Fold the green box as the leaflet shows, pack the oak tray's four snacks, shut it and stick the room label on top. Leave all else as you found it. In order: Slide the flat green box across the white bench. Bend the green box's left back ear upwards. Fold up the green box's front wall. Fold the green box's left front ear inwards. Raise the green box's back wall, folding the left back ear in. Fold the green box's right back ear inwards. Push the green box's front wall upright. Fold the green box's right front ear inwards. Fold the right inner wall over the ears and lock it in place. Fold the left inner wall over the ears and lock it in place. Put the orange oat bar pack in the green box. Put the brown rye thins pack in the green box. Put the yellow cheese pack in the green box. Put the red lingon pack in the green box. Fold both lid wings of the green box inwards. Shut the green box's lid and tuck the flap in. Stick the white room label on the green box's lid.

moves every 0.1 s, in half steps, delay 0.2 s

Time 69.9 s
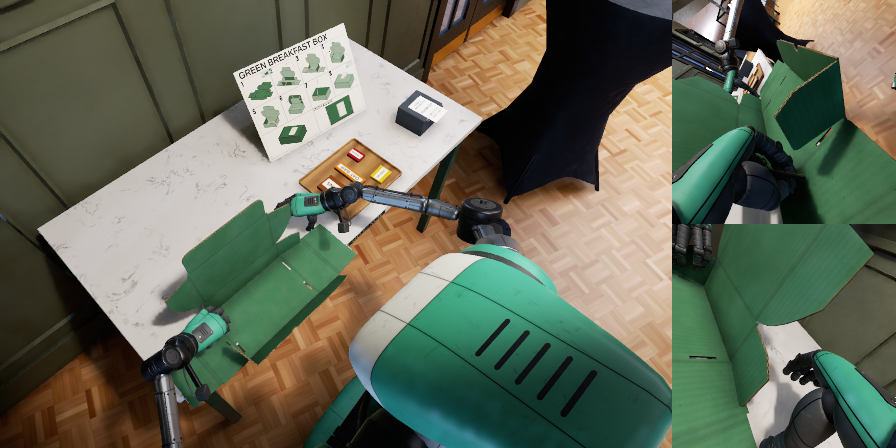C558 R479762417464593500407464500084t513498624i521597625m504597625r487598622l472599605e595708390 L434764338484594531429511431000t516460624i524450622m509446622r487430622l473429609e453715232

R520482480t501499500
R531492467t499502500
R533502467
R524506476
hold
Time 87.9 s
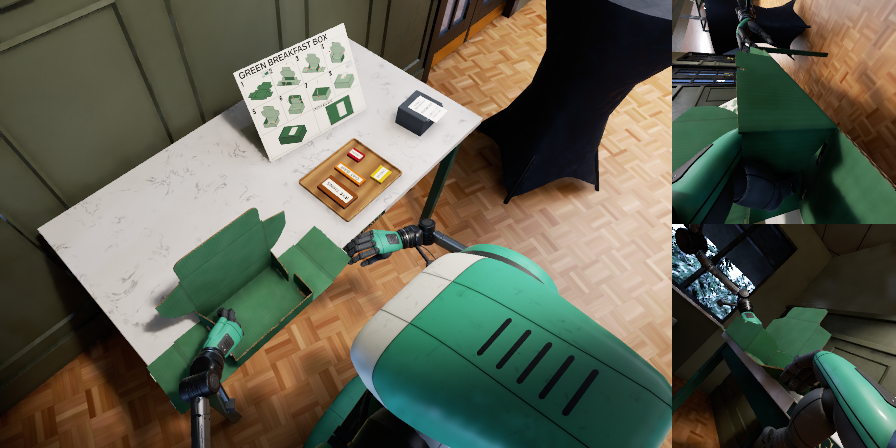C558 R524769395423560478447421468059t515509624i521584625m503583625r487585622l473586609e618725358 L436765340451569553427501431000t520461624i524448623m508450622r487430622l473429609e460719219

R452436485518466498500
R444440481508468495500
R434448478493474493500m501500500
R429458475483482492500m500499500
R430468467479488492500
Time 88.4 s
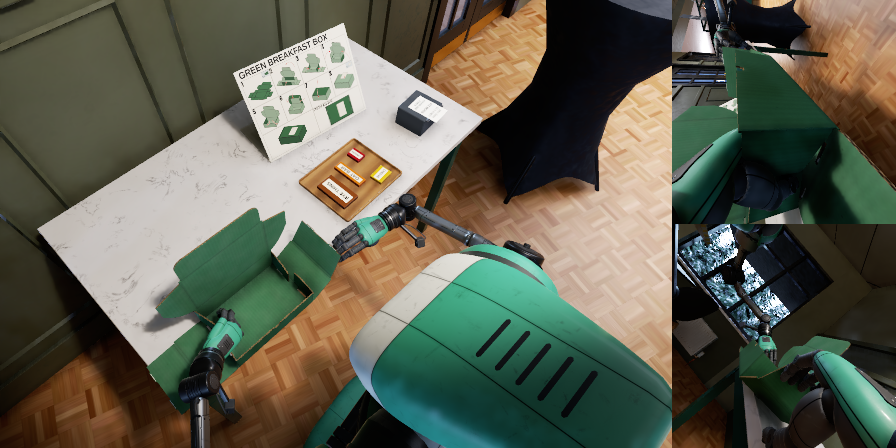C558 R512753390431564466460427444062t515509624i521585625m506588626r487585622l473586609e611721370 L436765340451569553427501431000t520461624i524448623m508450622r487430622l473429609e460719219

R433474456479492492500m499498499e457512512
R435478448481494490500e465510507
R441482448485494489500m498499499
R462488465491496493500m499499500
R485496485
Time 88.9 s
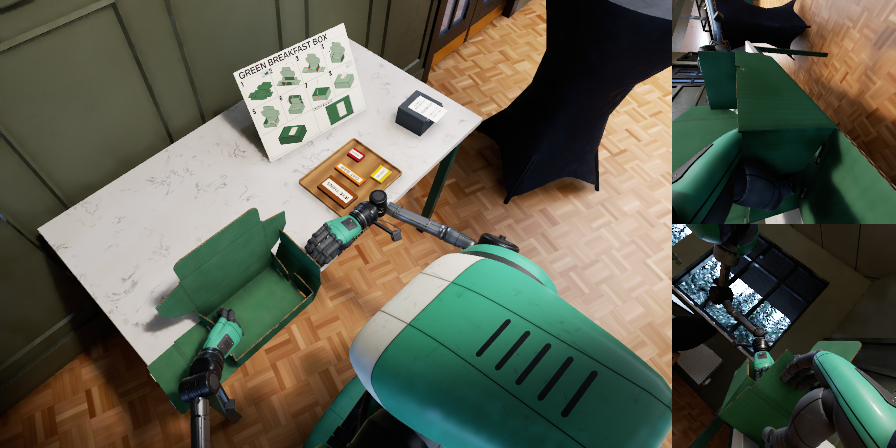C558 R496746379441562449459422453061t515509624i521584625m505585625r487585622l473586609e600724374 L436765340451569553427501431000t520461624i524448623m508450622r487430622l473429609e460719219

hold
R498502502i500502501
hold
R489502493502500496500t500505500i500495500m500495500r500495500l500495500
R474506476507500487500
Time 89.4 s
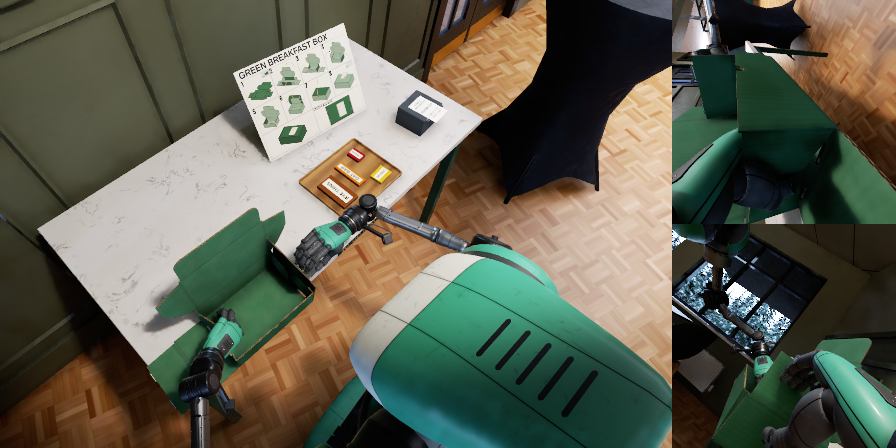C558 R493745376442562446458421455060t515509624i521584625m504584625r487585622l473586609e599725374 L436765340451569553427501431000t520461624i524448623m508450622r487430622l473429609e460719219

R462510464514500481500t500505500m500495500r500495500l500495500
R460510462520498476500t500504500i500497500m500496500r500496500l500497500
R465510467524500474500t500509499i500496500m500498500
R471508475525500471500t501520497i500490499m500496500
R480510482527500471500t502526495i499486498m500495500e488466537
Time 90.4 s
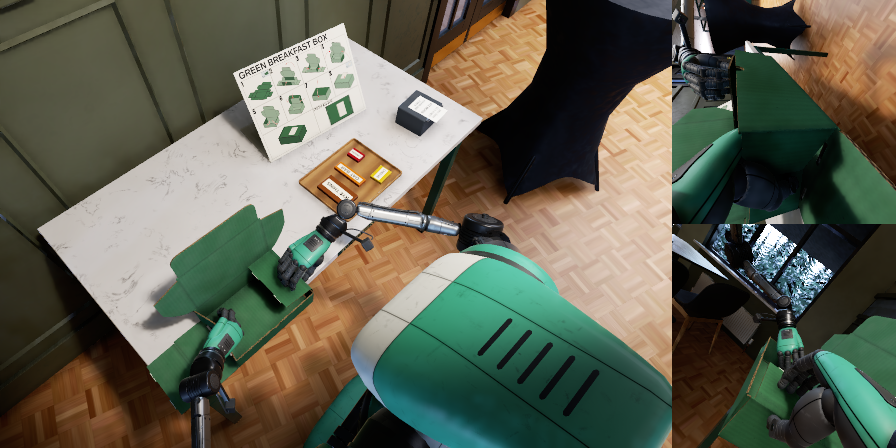C558 R484748367470591470436458436042t515518624i521576626m504575625r488578622l473579609e593716385 L436765340451569553427501431000t520461624i524448623m508450622r487430622l473429609e460719219

Rt500501500i500498500
Rt500502500i500499500
Rm500502501
R496506500504500496500
R494512497513500485500m500501502
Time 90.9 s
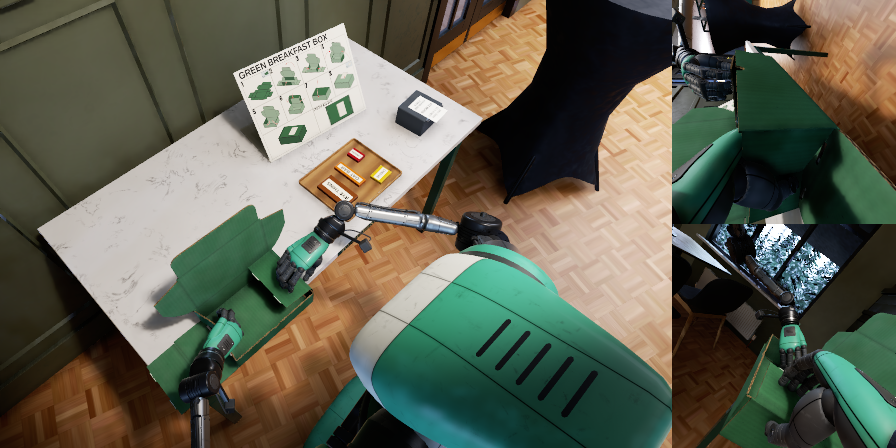C558 R484748367471591471436459436046t515516624i521577625m504578625r488578622l473579609e593716385 L436765340451569553427501431000t520461624i524448623m508450622r487430622l473429609e460719219

R493518495522498478500
R491522495526498473500
R491526495526500473500m500500501
R492534497526500473500m500499500
R496540498524500478500m500498500
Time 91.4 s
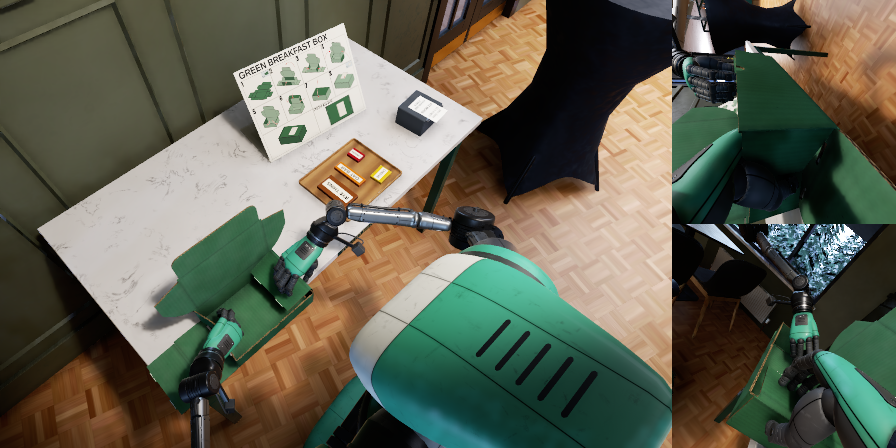C558 R483752366487598487431481430047t515517624i521577625m504579626r488578622l473579609e587714387 L436765340451569553427501431000t519461624i524448623m508450622r487430622l473429609e460719219

R496544498518500482500
R498538500511500489500m501498499
R498524500m501498499
Ri500499500
Rm500499500
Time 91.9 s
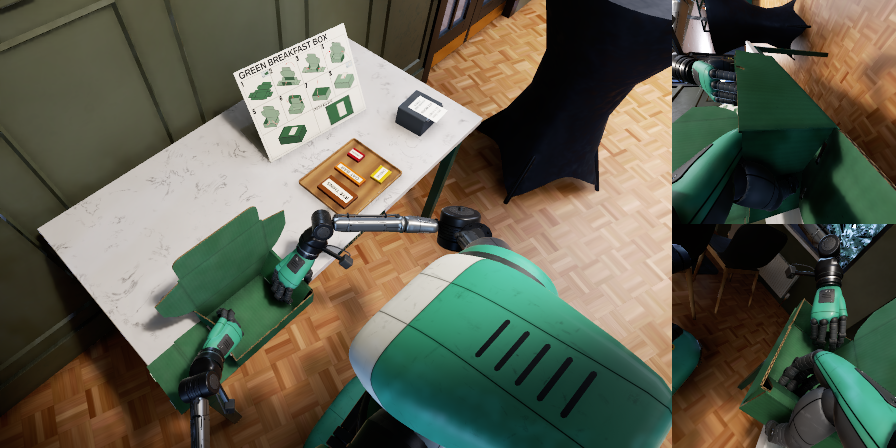C558 R483761366500600500430499429046t515517624i521577625m504577625r488578622l473579609e581715387 L436765340451569553427501431000t520461624i524448623m508450622r487430622l473429609e460719219

Rm500499500
Rt500502500r500498500l500498500
R500502504t500505500i501500500m499500500r500495500l500495500
R502502504i501500500r500495500
R502502504500498498500t500501500r500494500l500495500
R502502504500496498500t501506499i499495500m500497500r500498499l499498500
R505502506500496500500i499496500r500498499
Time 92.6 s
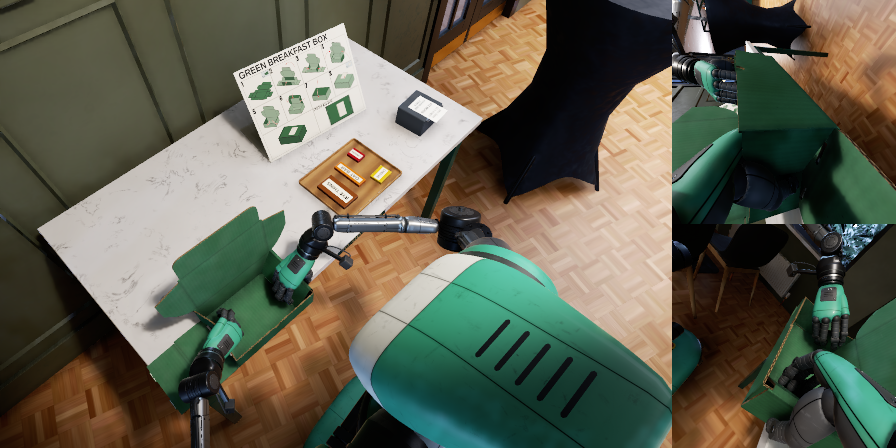C558 R484761366500600500430500429043t515520625i522578625m503577625r487574622l473574609e581715387 L436765340451569553427501431000t520461624i524448623m508450622r487430622l473429609e460719219

R505502506500496500500t501506499i499495500r500498499l500499500
R505502506500496500500t500506499i500495499m501496499l500498500
R505502506500494500500i500494499m501496499
R505500506t500504499i500493499m500495499l500498500
R505500506500496500500t500505499i500493499
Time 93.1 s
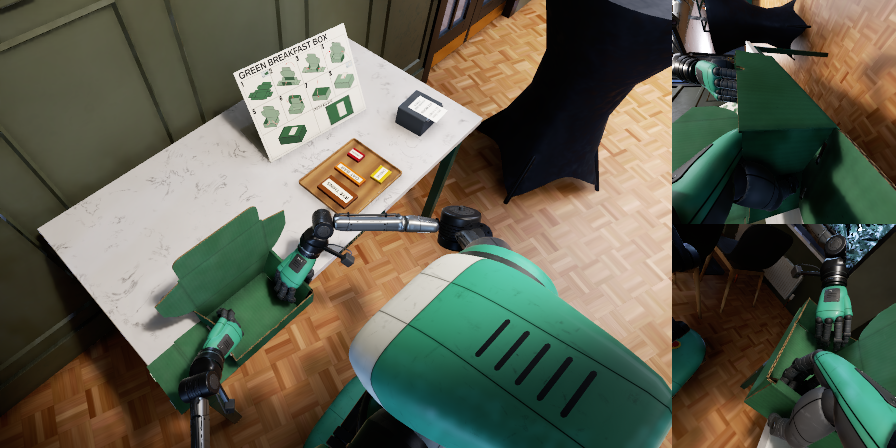C558 R485762367500600500433500426033t515526623i521574625m504574625r487572621l472572609e582714388 L436765340451569553427501431000t520461624i524448623m508450622r487430622l473429609e460719219

R505500508494496505500t501506499l500498500
R505500510489496509500t501507499i500494499m500497500r500499500
R505500512483496510500t501507499i500493499m500497500l500498500
R505498512479496508500t500507498i500492498m500496499l500498500
R505500510475498507500t500507498i500491498m500495499r500499500l500498500
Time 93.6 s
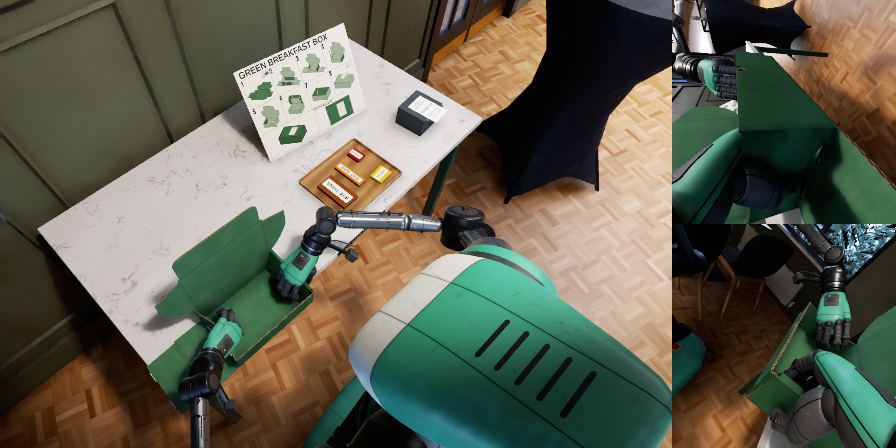C558 R486761368495600493436492424023t516533623i521571625m504570625r487571621l473569609e584714387 L436765340451569553427501432000t520461624i524448623m508450622r487430622l473429609e460719219

R503500508475500507500t500507498i500490498m500495499l500498500
R501500506477500506500t500507498m500496499r500499500l500498500
R501498506477500506500t501508498i500492498m500496499r500498500l500498500
R499498506477502506500t501509497i499492498l500497500
R499500506476504504500t501510497i499491498m500497500
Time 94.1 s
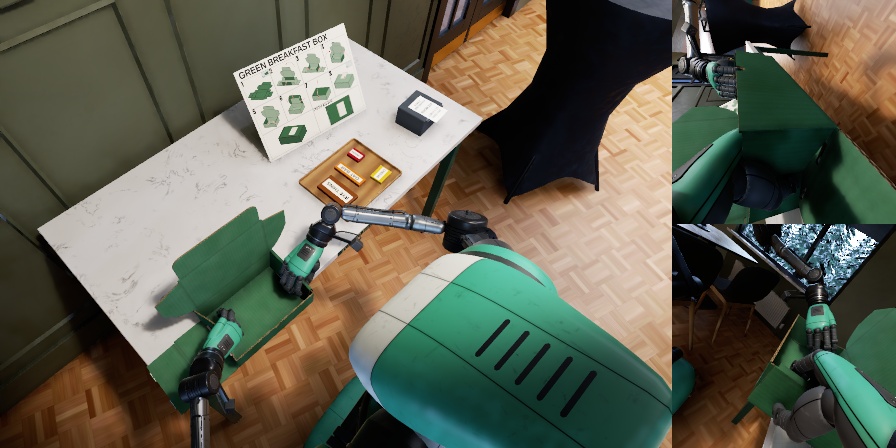C558 R487761369489596473438472427012t515538621i521565624m504564624r487570621l473566609e585717385 L436765340451569553427501432000t520461624i524448623m508450622r487430622l473429609e460719219

R499500506476504504500t501511496m500497500r500498500l500498500
R499500506476502504500t501513496i500492498m500497500l500498500
R496500504485500495500t501515495i500492498m500497500r500498500
R494502503498496480500t502517493i500492498m500497499r500498500l499498500
R492506503505494469500t502520492i500492498m501496499r500498500
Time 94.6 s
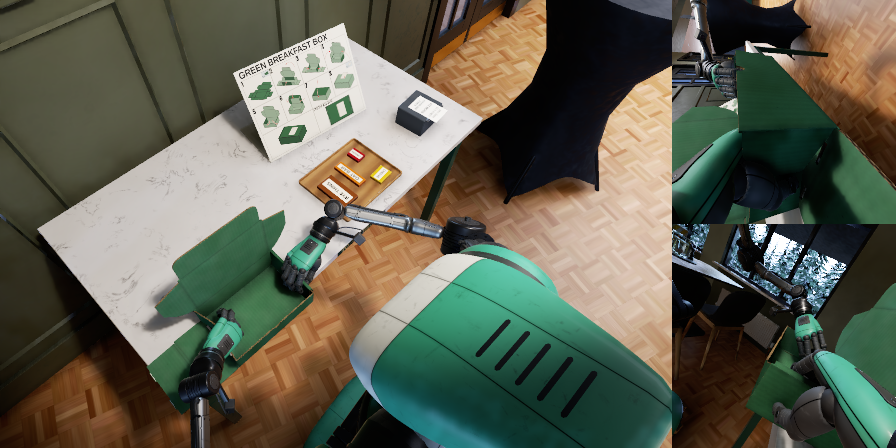C558 R487761369486589457438458434007t515538622i521560624m504560624r487567621l474565609e584719383 L436765340451569553427501431000t519461624i524448623m508450622r487430622l473429609e460719219

R492508501507494465500t503521491i500491497r500497500
R492508499507494465500i500490496m500496499l499497500
R492508499507494467500t502521491i499488496m500495499r500497499
R492508499506496475500t502522490m500495498r500497499l500498500
Rt502523489i499487496m500494498l500498500
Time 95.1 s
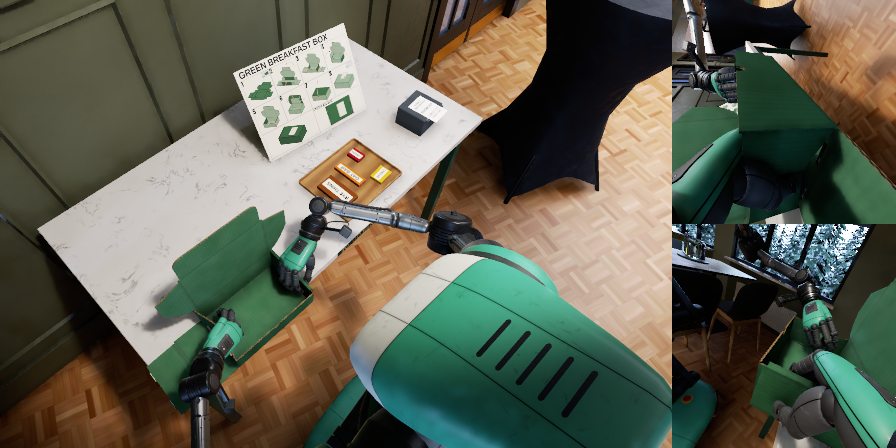C558 R487761370512592461433479429004t516540622i521560624m504558624r487563621l472562609e573716386 L436765340451569553427501431000t520461624i524448623m508450622r487430622l473429609e460719219

Rt502525488i499486495
Rt502526488m500493498r500499500l500498500
Rt502527487i499485494m501493497r500499500l500498500
R498510498t502526487
R498516498502498498500t501521491i500488496m500494498l500498500
R498522498t500516493i500491497m500496498
R498528496504498496500t500512495i500493498m500497499
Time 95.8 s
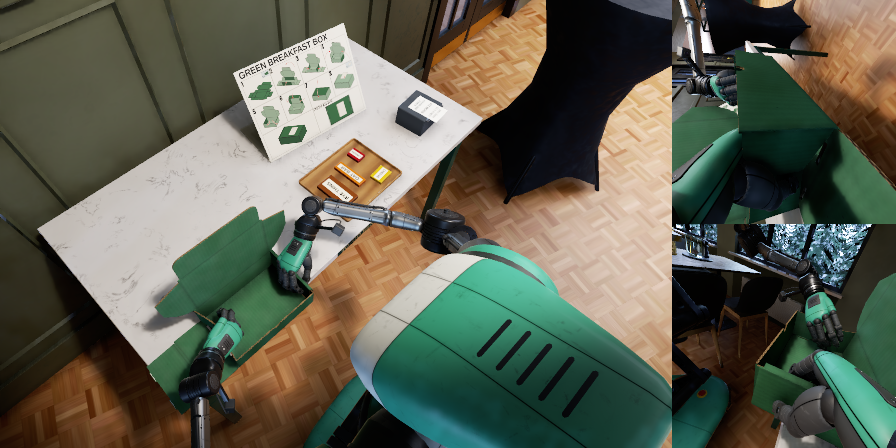C558 R486761370517591463433483428003t516541622i521559624m504558624r487560620l472559609e571716386 L436765340451569553427501431000t520461624i524448623m508450622r487430622l473429609e460719219

R498532496t500511496m500498500r500501501l500499500
R500536496504500496500t499509497i499493498m500498500e496500498
R500534496504500496500t498508497i499494498
Rt498508497m500499499
Rt498507498i500495499
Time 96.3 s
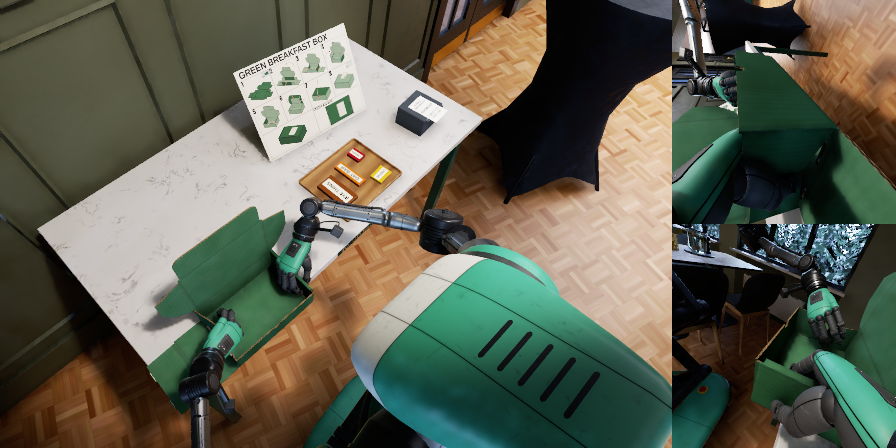C558 R486763370517592466434485427004t519540622i521559625m504558624r487561621l472557609e570715386 L436765340451569553427501431000t520461624i524448623m508450622r487430622l473429609e460719220

Ri500496499
Rl501501500
Rt497510497i499496498r500499500 Lt506474488i496514493m498506496
Rt499521491i499489496m500496499r500498499l501500500 L504522496t503489496i498506497m499503498
Rt501533482i499483492m500493497r501496499l501499500 L502518496t499500500i499500500m500499500
Rt502534481i499482492m500492497 L502514496t499500500i498498501r500499500l500499500
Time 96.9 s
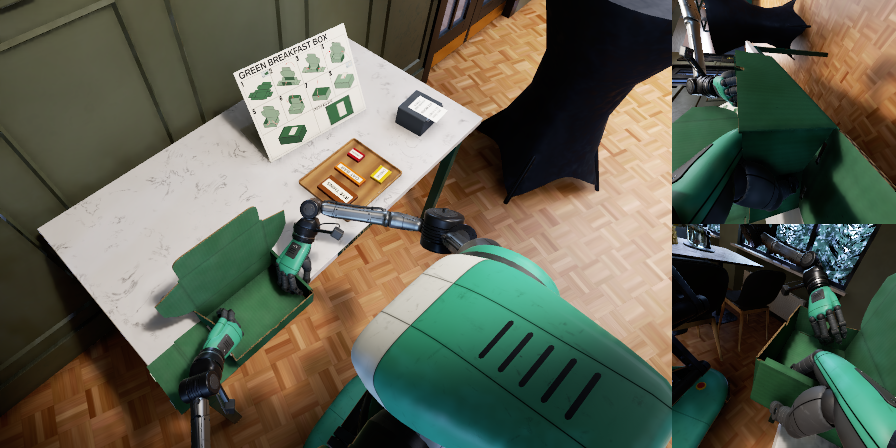C558 R486764370516593467434485426005t519538623i521558624m504558624r487561621l472558609e571715386 L436764340451569553427501431000t520462624i527449623m508450621r487430622l473429609e460719219

L498506496498502498500t501500499i500497500m501497500r500497500l500497500
Rr500498500 L496498496t502500499i500497500m501497500r500496500l500496500
L494494497t500504499i500494500m501494501r500495500l500495500
R502520496 L494490497t498512500i499487502m500486503r500491500l500491500
R504514496r500497499 L494488497t497517500i500482502m498483503r500487500l500486500
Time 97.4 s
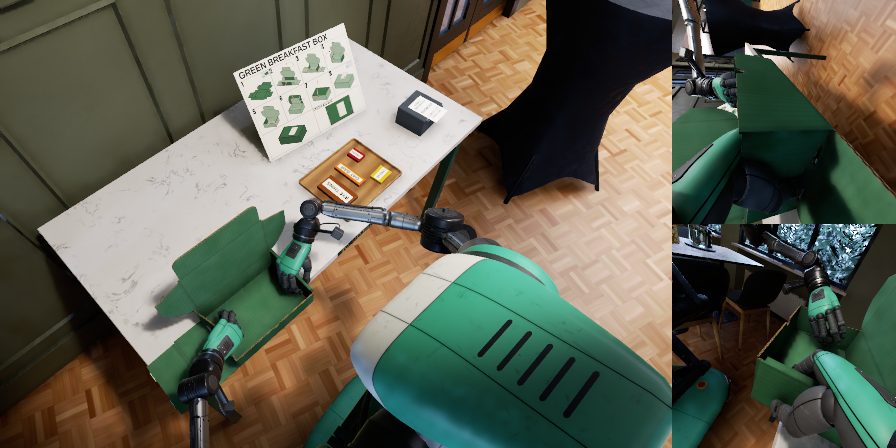C558 R486764370516593467435486426002t519541622i519558624m503557624r488557620l472556609e571715386 L436765339452570553426501432004t519464624i525445623m509447621r487427622l473426609e460718219

R504512498 L501474490t497518500i498480501m498481502r500484500l500485499
R504512498 L512454481t498516500i498482500m497482501r500485500l500487497
L519442472i497489500m497486500r500492499l499494498
L521440470m497492500r500498499
R502512500495498492500 L513446473495498490500r500503500l499500500
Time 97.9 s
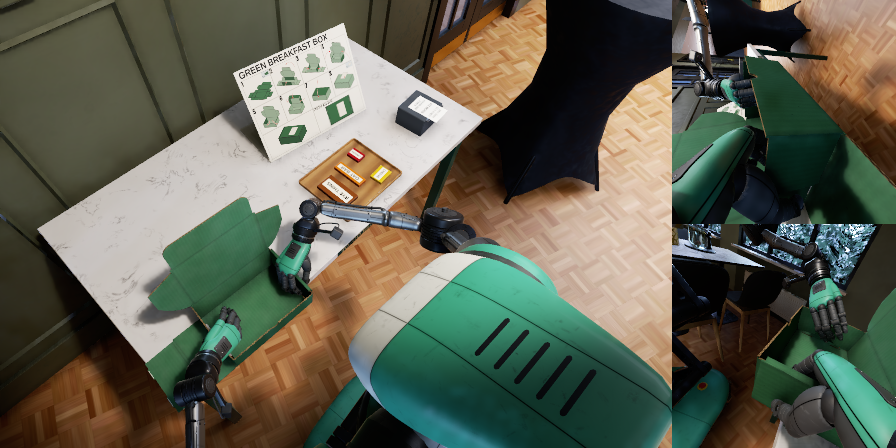C558 R486764370517593467434486426002t519541622i519559624m503557624r488556620l472556609e571715386 L437757336452570553427501432052t516487624i523419625m506421625r487407622l473407608e459714213

R500512502495494492500 L503454474488494477500r500504500l500501500
R500512504497492494500 L495458474485492467500r500504500l500501501
R500512504497492494500 L495460474483494466500r500504500l499501500
R501512506497492492500i501479491m501492496 L493472471487494465500r500504500l498498499
R499512508497494492500 L487484467493494467500r500504500l499501500
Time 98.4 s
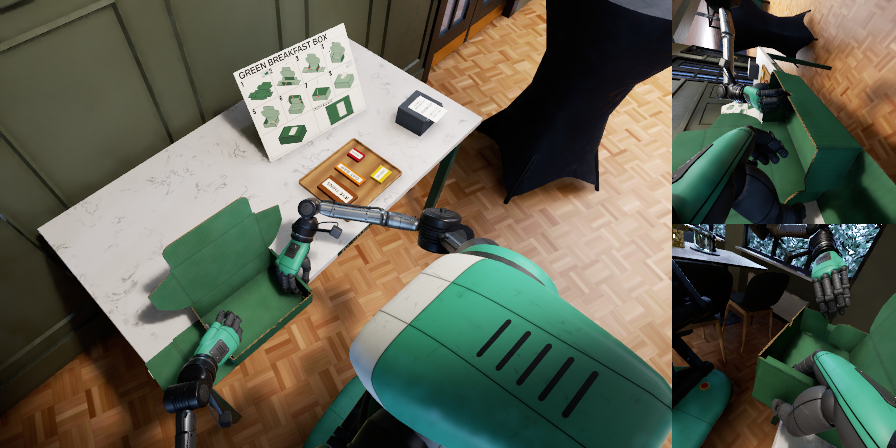C558 R486764370518593467437485424002t519542622i519560625m503558624r488556620l473556609e568715386 L440745328462581545430507429060t515491624i521416625m504416625r487410621l473410609e455706209

R501516506499496492500 L478500462501494466500l500503500
R500522504499498494500 L474512458507496465500
R502524504 L470520457508496463500
L470522457510494463500e514502481
L470522459511494465500e513504485
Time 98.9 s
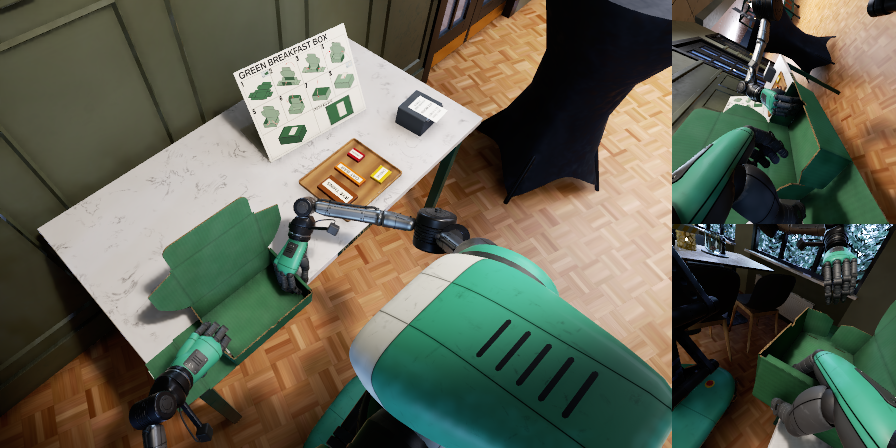C558 R485764371519593468441485421002t520542622i520560625m504558624r488556620l473556609e566715386 L437743318486589543437525426060t515491624i521416625m504416625r487415621l472413609e457704204

L468524457509494465500
L470522457509496465500
L470522457511494465500
L470522459511494465500
L472522459509494465500
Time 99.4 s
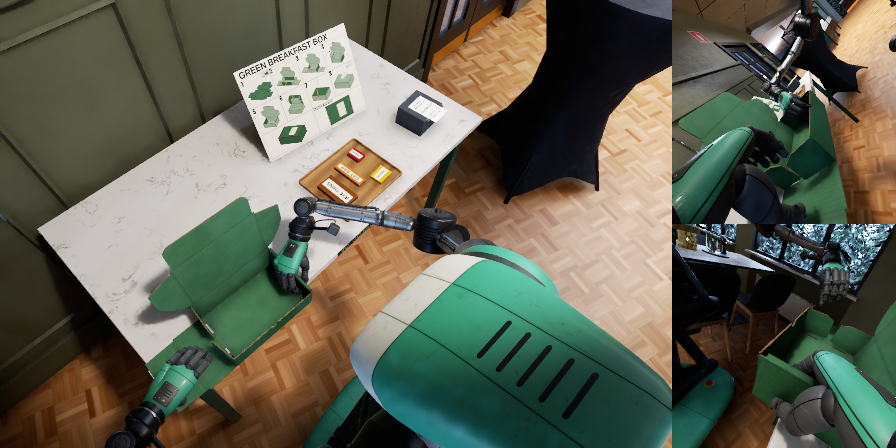C558 R485764371519593468441485421002t520542622i520560625m504558624r488556620l473556609e566715386 L430748307511586550452549427060t515491624i521416625m504416625r487415621l472414609e461707202

L479516472506498475500
hold
L496504502500500498500
L498502504
hold
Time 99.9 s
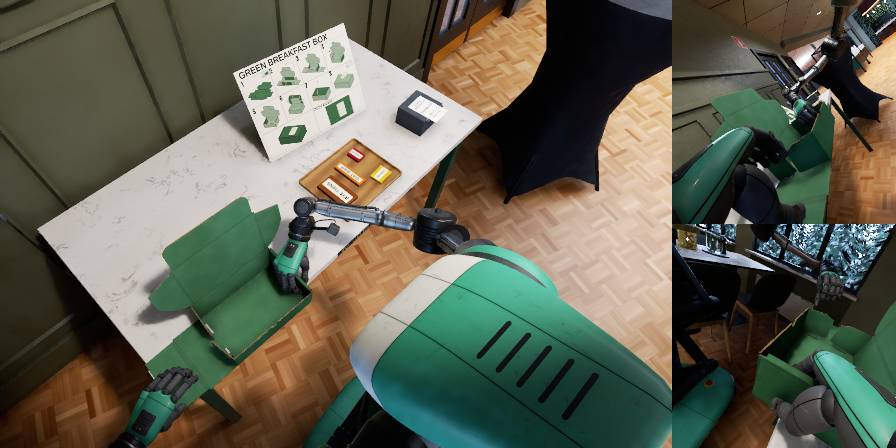C558 R485764371519593468441485421002t520542622i520560625m504558624r488556620l473556609e566715386 L426751300526579556466562429060t515491624i521416625m504416625r487415621l472414609e462710204

hold
hold
L496504504
hold
L496502502
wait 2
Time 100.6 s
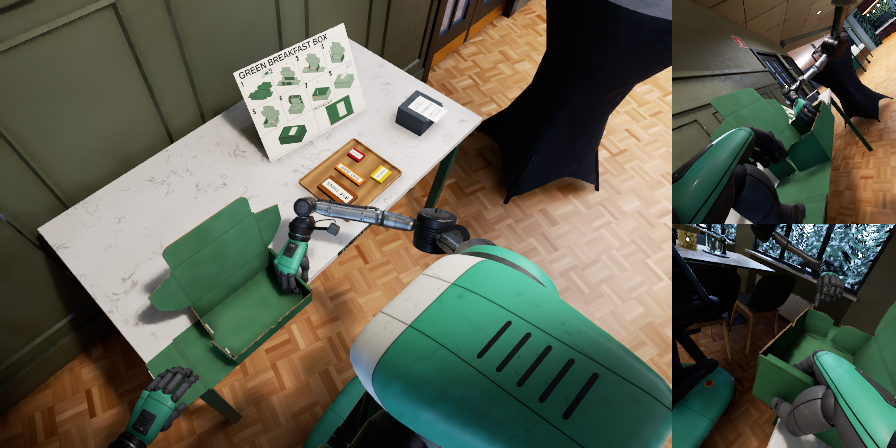C558 R485764371519593468441485421002t520542622i520560625m504558624r488556620l473556609e566715386 L426751300526579556466562429060t515491624i521416625m504416625r487415621l472414609e462710204

hold
R504514502 L482506482502500498500
R502506502 L468510459506500495500
R500504496 L461514446510500495500e498500502
R497504488 L462514443510498495500
R496506480 L464518443510498495500
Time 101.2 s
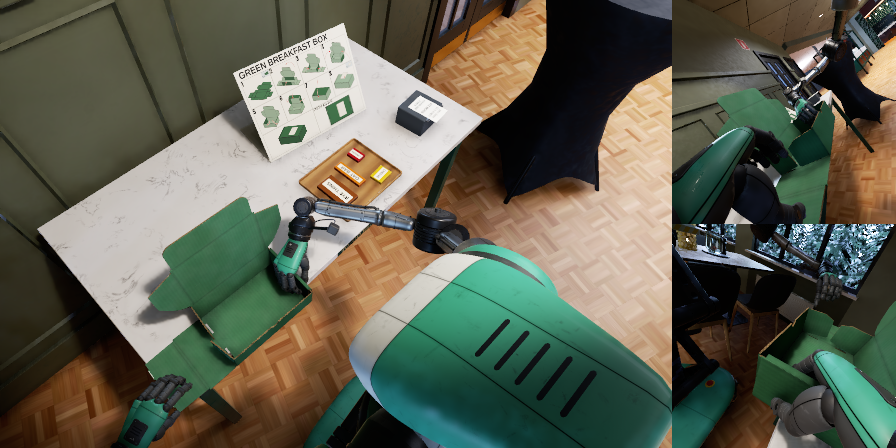C558 R485764371520592468440485421002t520542622i519560625m504558624r488556620l473556609e566715386 L421753293528576559467565431060t515491624i521416625m504416625r487415621l472414609e462710204

R496506478 L466524445510496495500
R494504478 L469532449510496495500
R494504478 L473538450508494497500
L477544454508492497500
R499506494 L482552458508490497500
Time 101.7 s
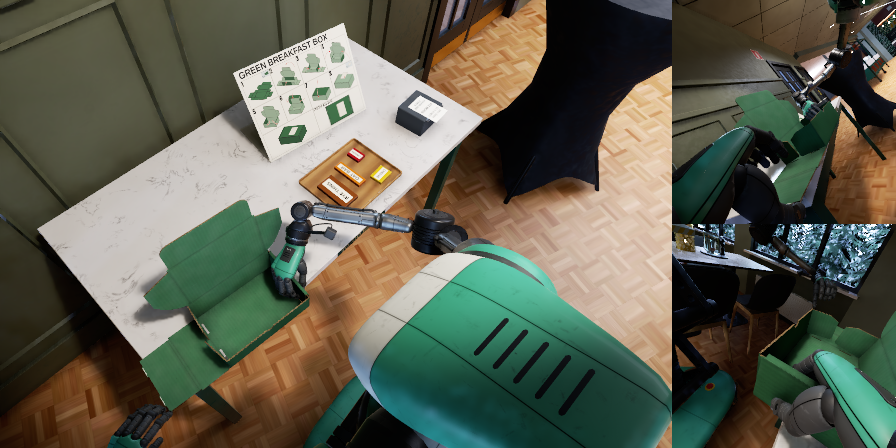C558 R484764366521592467440486421002t520542622i519560625m504557624r488554620l473556609e565716385 L413759280528570566472572436060t515491624i521416625m504416625r487415621l472414609e461713208

R502510498 L487560465510488495500
R502514498 L493560475508488497500
R502520498 L497540486504492498500
R502524498
R502524498 L498502500
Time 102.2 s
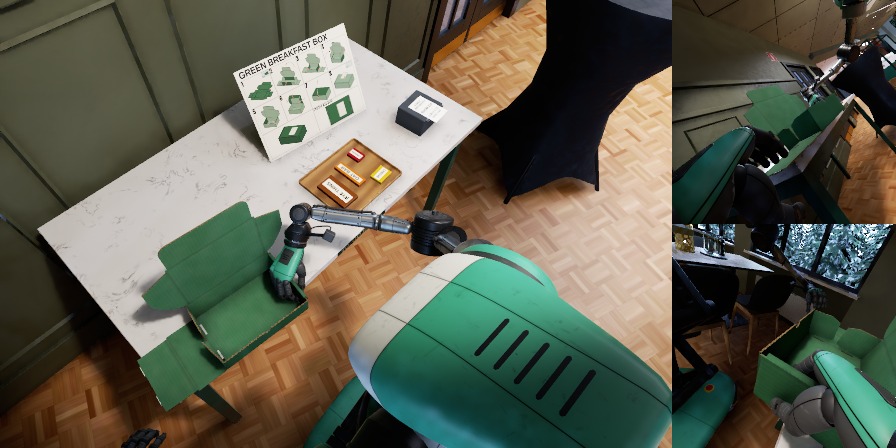C558 R483764366521592467440485421001t521542622i519560625m504557623r488554620l473557609e565716385 L410772272524564573480577439060t515491624i521416625m504416625r487415621l472414609e460718218

hold
hold
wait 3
L498500500
hold
hold
